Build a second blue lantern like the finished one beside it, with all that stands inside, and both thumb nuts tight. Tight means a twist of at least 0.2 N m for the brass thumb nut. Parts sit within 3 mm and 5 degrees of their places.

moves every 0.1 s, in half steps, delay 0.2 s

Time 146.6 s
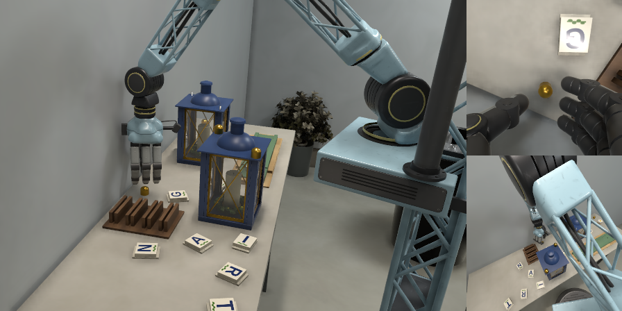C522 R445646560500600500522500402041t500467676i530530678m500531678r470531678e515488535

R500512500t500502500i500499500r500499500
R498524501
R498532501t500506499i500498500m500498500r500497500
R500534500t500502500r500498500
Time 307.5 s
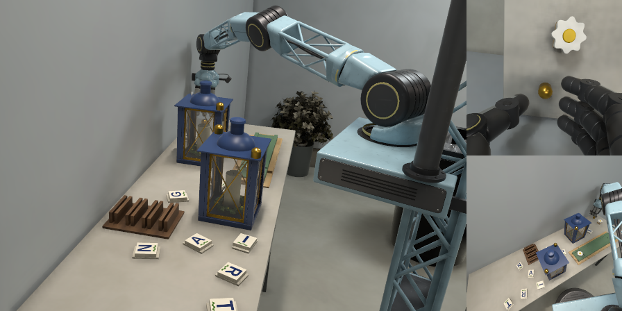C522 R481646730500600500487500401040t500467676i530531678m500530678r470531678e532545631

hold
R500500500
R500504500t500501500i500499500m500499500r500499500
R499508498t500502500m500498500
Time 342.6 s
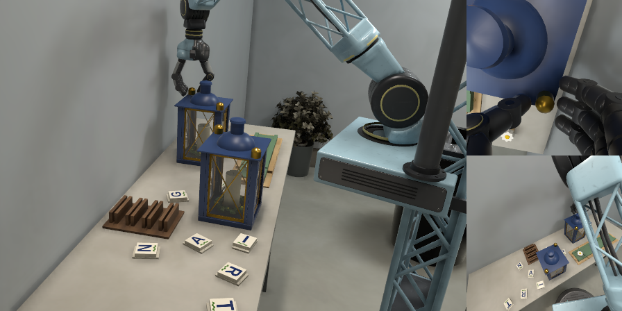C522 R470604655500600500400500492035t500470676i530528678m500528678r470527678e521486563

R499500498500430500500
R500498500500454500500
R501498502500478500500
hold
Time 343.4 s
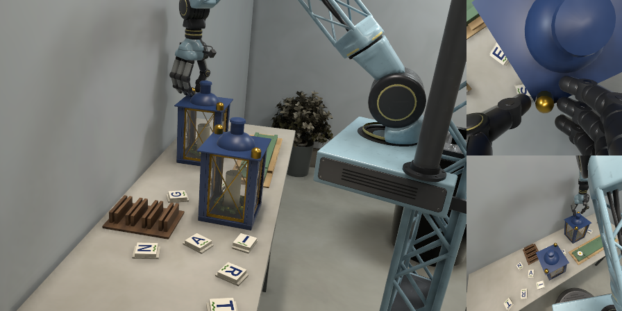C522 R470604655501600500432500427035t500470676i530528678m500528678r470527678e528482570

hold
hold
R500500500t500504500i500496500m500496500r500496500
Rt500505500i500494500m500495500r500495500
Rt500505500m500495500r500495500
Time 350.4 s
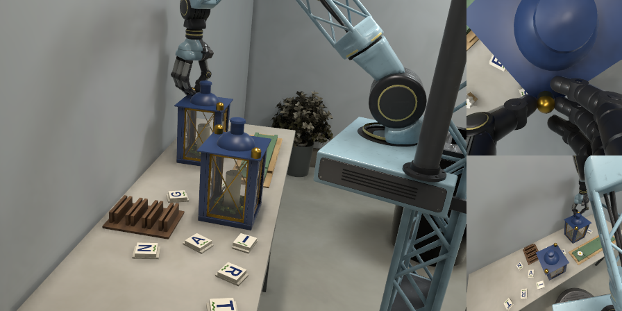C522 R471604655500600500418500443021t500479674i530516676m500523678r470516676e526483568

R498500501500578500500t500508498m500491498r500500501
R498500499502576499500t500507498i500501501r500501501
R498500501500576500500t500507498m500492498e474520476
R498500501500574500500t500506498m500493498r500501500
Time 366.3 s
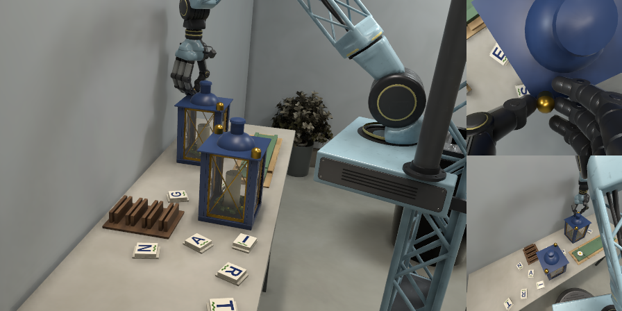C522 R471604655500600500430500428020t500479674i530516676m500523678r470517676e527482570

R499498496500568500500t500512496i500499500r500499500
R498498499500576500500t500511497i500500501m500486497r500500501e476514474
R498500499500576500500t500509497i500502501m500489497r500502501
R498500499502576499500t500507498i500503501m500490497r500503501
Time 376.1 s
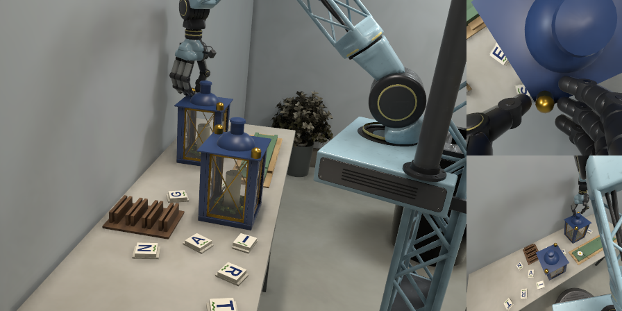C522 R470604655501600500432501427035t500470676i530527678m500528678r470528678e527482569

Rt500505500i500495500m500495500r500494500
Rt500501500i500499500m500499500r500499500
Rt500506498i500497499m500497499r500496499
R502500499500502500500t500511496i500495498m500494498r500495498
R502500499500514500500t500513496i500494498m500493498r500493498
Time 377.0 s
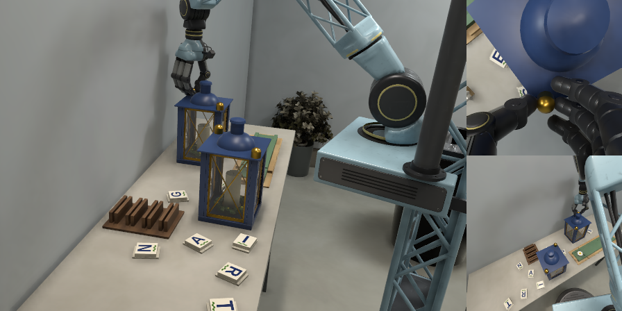C522 R471604655500600500427501432021t500479675i530517676m500523678r470516677e526482568

R498500499500576500500t500504499i500502501m500494499r500501501
R498500501500576500500t500503499i500503501m500495499r500502501e472518477
R498500501500578500500t500502500m500496499
R498500499500578500500t500502500i500503501r500502501
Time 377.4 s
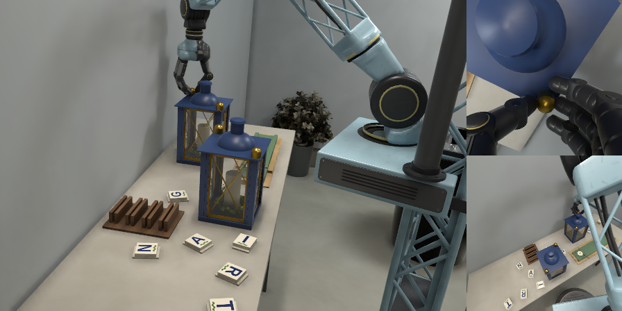C522 R471604655500600500402500482021t500479675i530515676m500523678r470515676e522485564

R500500500500574500500t500502499m500497499r500502500e477520478
R500500500500560500500t500502499
R498502499500544500500i500501500m500498499r500502500
R500500500500524500500i500501500
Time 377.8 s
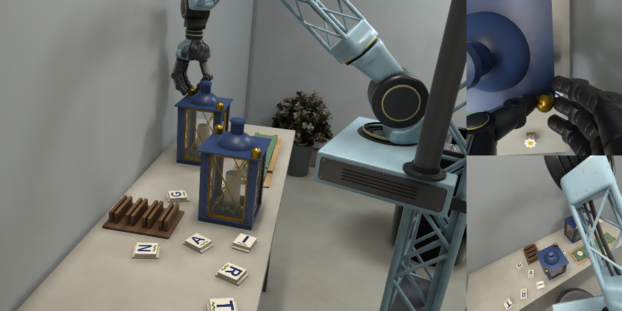C522 R471604655500600500407500538022t500477676i530518678m500522678r470517678e517489559

R500500500t500504499m500498500r500500501
Rt500506499i500499500m500497500r500499500
Rt500506498m500496499
Rt500505498m500497499
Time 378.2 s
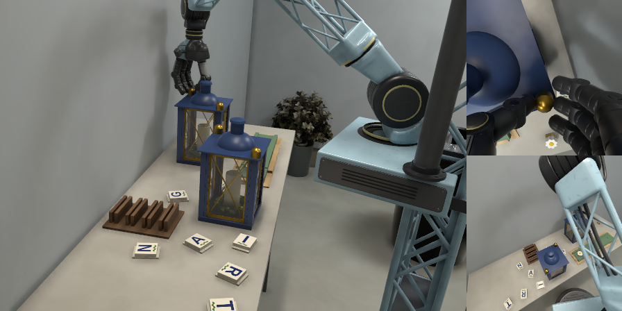C522 R471604655500600500417500556022t500476676i530519678m500522678r470518678e515491558

Rt500501500i500501500m500499500r500501500
Rt500499500m500501500
Rt500499500i500502500r500502500
Rt500498500i500502500m500501500r500502500
Ri500502500m500502500r500502500
Rt500496500i500504500m500504500r500504500
Rt500494499i500507500m500505499r500508500
Rt500496499m500503499
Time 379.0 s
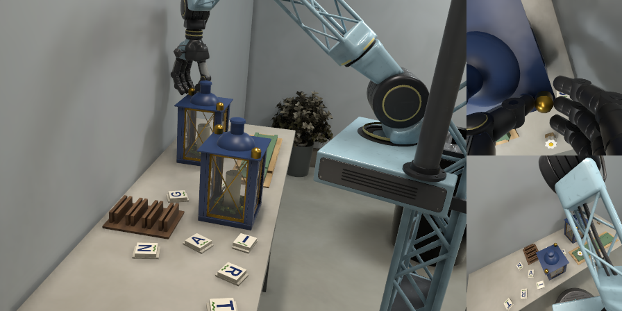C522 R471604655500600500417500556026t500475676i530520678m500524678r470520678e515491558

Rt500498500m500502500
hold
hold
R500500500500476500500
R500500500500450500500
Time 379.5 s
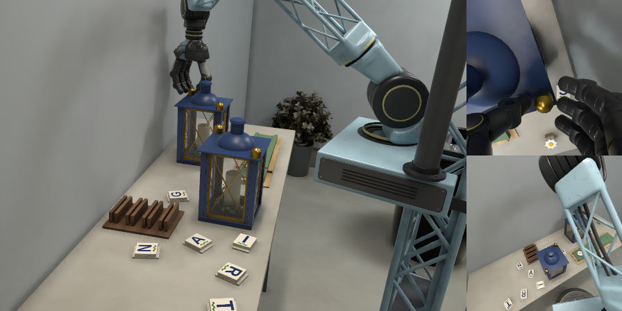C522 R471604655500600500417500556034t500470676i530527678m500528678r470527678e515491558

R501498502500428500500e520484517
R502498499500414500500
R500500500500408500500
R500498500500406500500e528480525
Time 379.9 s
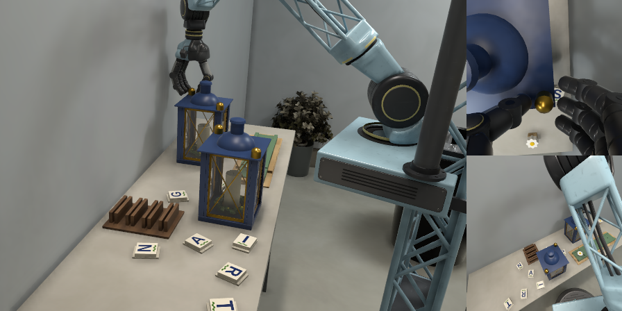C522 R471604655500600500404500527034t500470676i530527678m500528678r470527678e518488560

R500500500500406500500
R499500498500410500500e525484522
R502498501500430500500
R501498502500454500500
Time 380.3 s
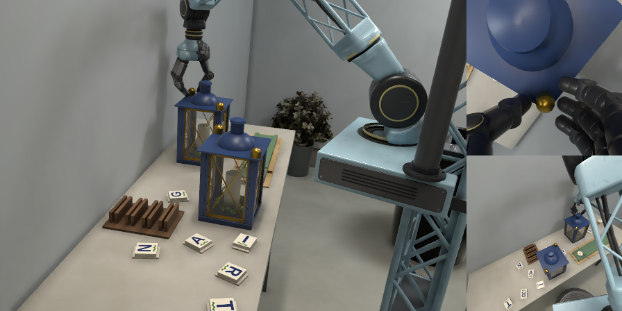C522 R470604655500600500409500458034t500470676i530527678m500528678r470527678e524484566

R500498500500476500500
hold
hold
hold
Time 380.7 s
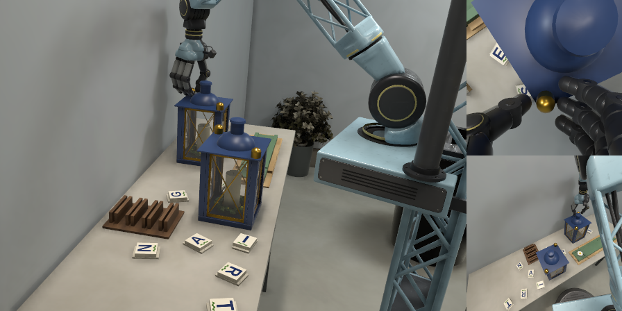C522 R471604655500600500432500427034t500470676i530527678m500528678r470527678e527482569

Rt500504500i500497500m500496500r500497500
R500500500t500505500i500496500m500495500r500496500
Rt500505500i500496500m500495500
Rt500505500i500496500m500495500r500496500
Ri500496500m500499500r500496500
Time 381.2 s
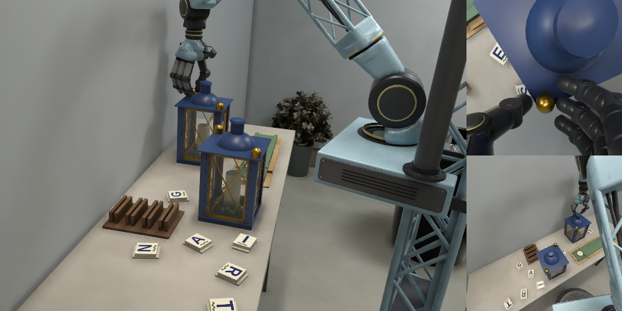C522 R471604655500600500432500427030t500473676i530525678m500525678r470526678e527482569

Rt500505498i500499500m500497499r500499500
Rt500510496i500496499m500494498r500497499
Rt500514494i500495498m500492497r500495498
R500500500500508500500t500511495i500496498r500496498
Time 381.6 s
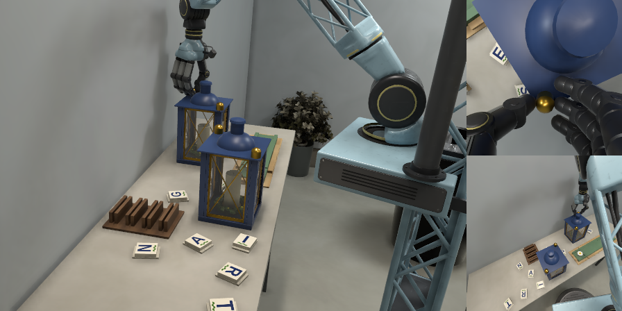C522 R471604655500600500432500427024t500477676i530521678m500524678r470522678e527482569

R499500498500520500500t500511496i500496499m500490497r500496499
R499500498500540500500t500510497
R498500499500560500500e479512479
R498500499500572500500
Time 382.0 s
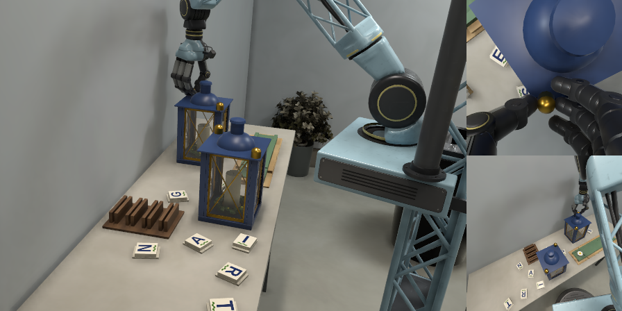C522 R471604655500600500427500432021t500480674i530517676m500524678r470518676e527482569

R498500499500576500500t500509497
R498500501500578500500t500508497i500501500m500491498r500501500e474518474
R498500501500578500500t500507498i500502501m500492498r500501501
R498500499500578500500t500506498r500502501
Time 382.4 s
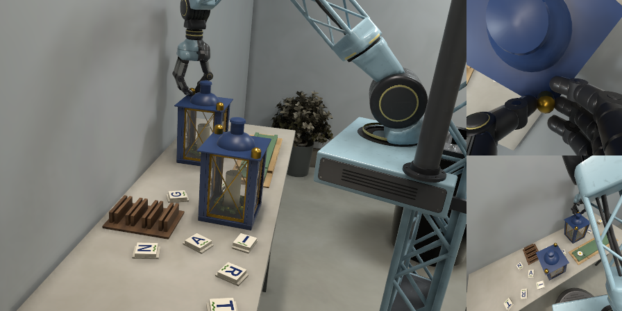C522 R471604655500600500403500475021t500479675i530515676m500523678r470516676e523485565

R498500499500576500500t500506498i500502501m500493498
R498500501500568500500t500506498m500494498e475520478
R496500501502552499500t500505498i500502500r500502500
R496500501500534500500
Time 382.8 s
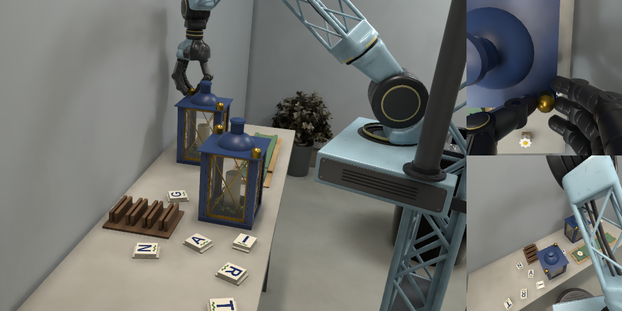C522 R471604655500600499405500532021t500478675i530517677m500523678r470518677e518488560

R498500501500514500500m500495499
Rt500508498i500499500m500495499r500499500
Rt500510497m500494499r500498500
R498500501500500500500i500498500m500493498
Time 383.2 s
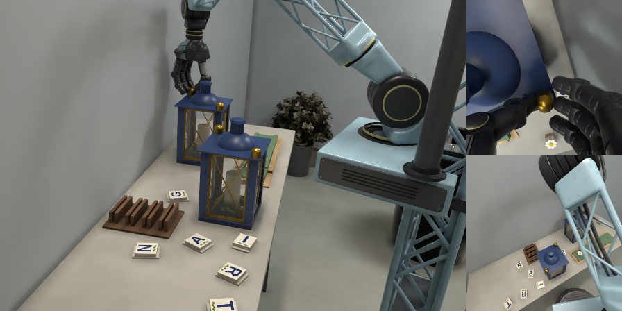C522 R471604655500600500417500556022t500477676i530519677m500522678r470519677e515491558

Rt500505499i500499500m500496499r500499500
Rt500499500i500501500m500500499r500501500
Ri500502500m500501500r500502500
Rt500499500i500503500r500503500
Rt500499499i500503500m500501500r500503500
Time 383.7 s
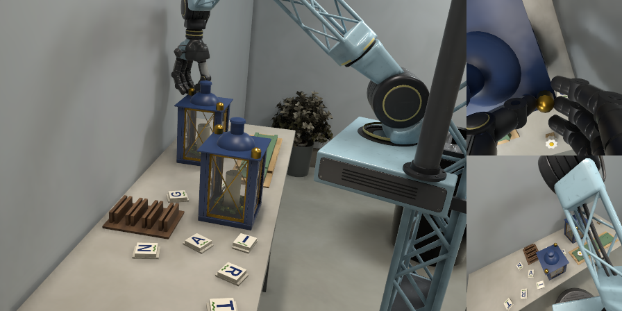C522 R471604655500600500417500556022t500477676i530517677m500523678r470518677e515491558

Rm500502500r500503500
Rt500496499i500505500m500505500r500505500
Rt500495500m500504500r500504500
hold
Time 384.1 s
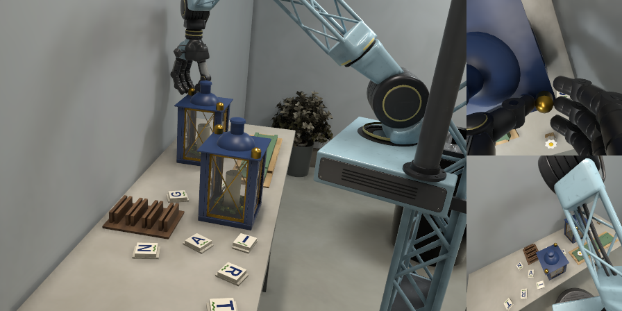C522 R471604655500600500417500556026t500475676i530520677m500524678r470521677e515491558

Ri500503501r500502501
Rr500502501
Ri500503501r500502501
hold
Rr500502500
hold
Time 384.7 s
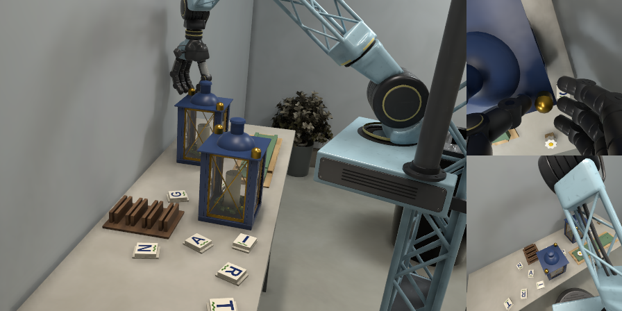C522 R470604655500600500417500556034t500471676i530527678m500528678r470526678e515491558

R500500500500488500500
R500500500500466500500
R501500502500442500500
R500498500500422500500e523482520
R500498500500410500500
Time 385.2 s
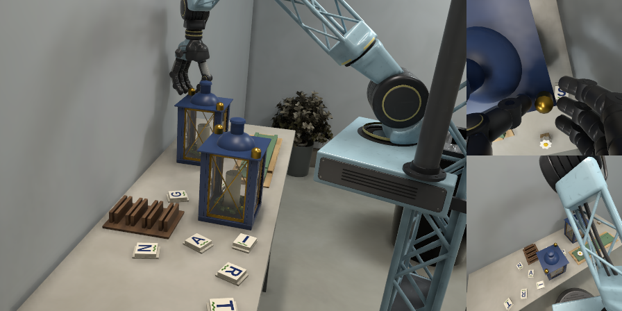C522 R470604655500600500411500546034t500470676i530527678m500528678r470528678e516490559

R500500500500408500500e526480524
R501498502500408500500
R500500500500408500500
R500498500500420500500e523486520
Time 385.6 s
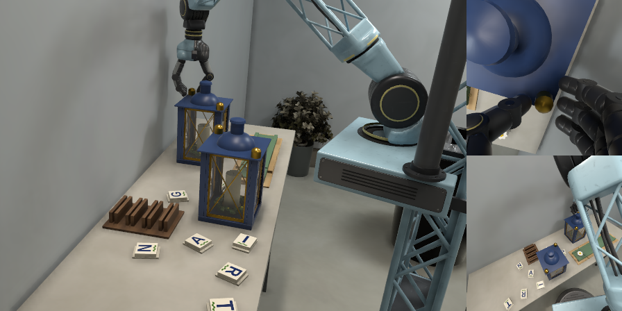C522 R470604655500600500401500485034t500470676i530527678m500528678r470528678e521486564

R502498499500444500500
R499500498500468500500
R500500500500486500500
hold
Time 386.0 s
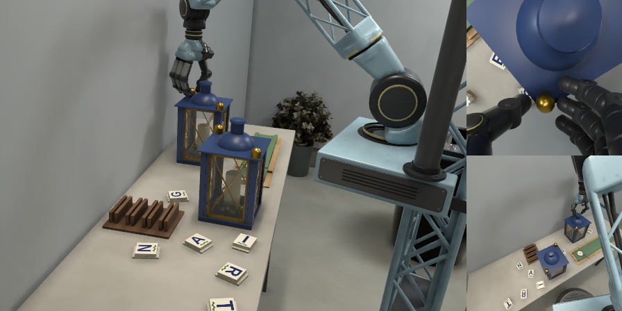C522 R470604655500600500426501433034t500470676i530527678m500528678r470528678e526483568

hold
hold
Rt500503500i500497500m500496500r500497500
Rt500504500i500495500m500495500r500496500
Rm500495500
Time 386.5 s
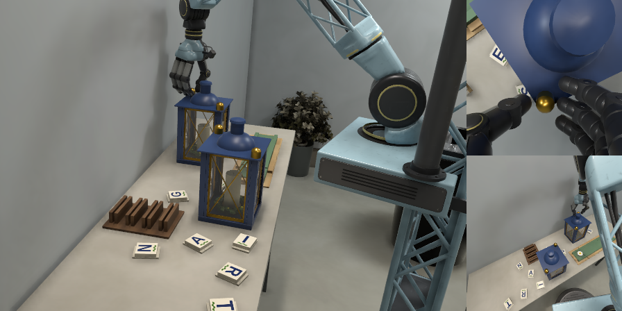C522 R470604655500600500430501429034t500470676i530527678m500528678r470528678e527482569

Rt500504500i500495500m500495500r500496500
Rt500504500r500496500
Rt500499500i500501500m500499499r500501500
Rt500504498i500499499m500497498r500499499
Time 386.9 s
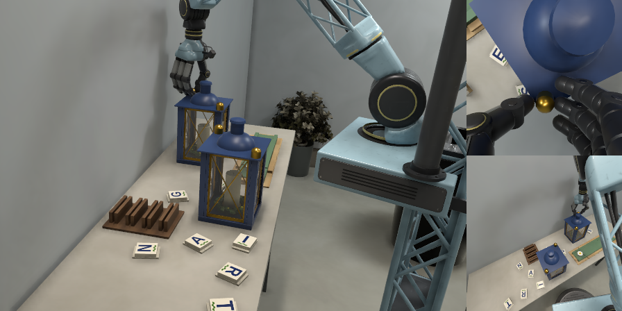C522 R470604655500600500430501429025t500475675i530522678m500523678r470523678e527482569

Rt500510496i500496498m500493497r500496498
Rt500517494i500491497m500490497r500492498
Rt500519492i500490497m500488496r500491497
R499498498500508500500t500517493m500487496
R499498498500520500500t500516494i500495499m500485496r500495499
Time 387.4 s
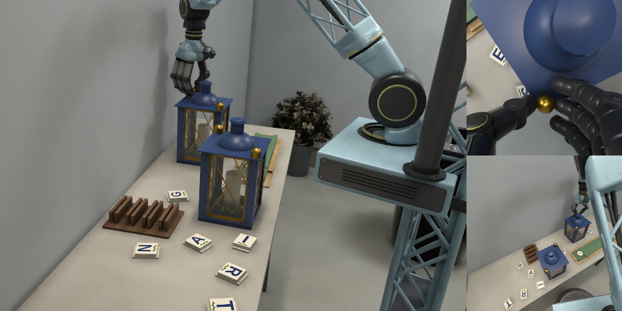C522 R471604655501600500430501429021t500479674i530516676m500523678r470518676e527482569

R498500499500538500500t500513495i500499500m500485496r500499500
R498500499500558500500t500511496i500501501m500486496r500501501e480512481
R497500497500572500500t500508497i500503501m500488497r500502501
R497500497500576500500t500506498i500504502m500490498r500503502
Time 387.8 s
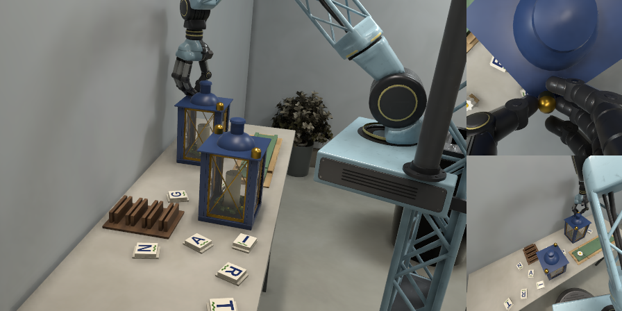C522 R471604656500600500417500445020t500480674i530511674m500524678r470513674e526483568

R498500499500576500500t500506498r500504501e474518476
R498500499500576500500t500505498i500503501m500492497r500503501
R498500499500576500500t500504499m500493498r500503501
R498500501500576500500t500504499i500502501m500493498r500502501e475522478
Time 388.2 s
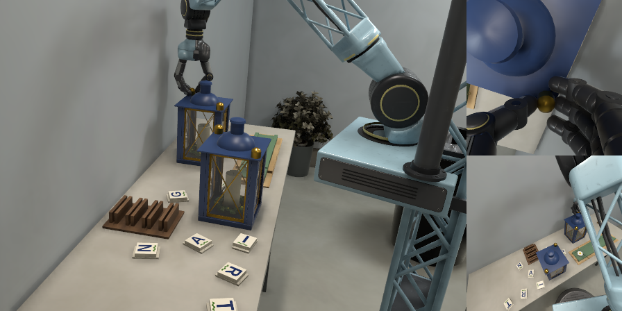C522 R471604655500600500400500497021t500479675i530514676m500523679r470516676e521486563

R498500501500568500500
R498502499502552499500t500506498i500501500
R498500501500532500500t500506498
R498500501500514500500t500505498m500494498
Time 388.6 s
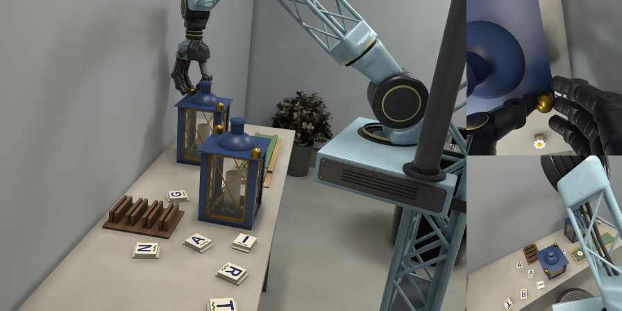C522 R471604655500600500412500547021t500477675i530516677m500522678r470518677e516490559

Ri500501500r500501500
hold
Rt500507498
Rt500503499i500499500m500497499r500499500
Rt500501500m500500501r500499500
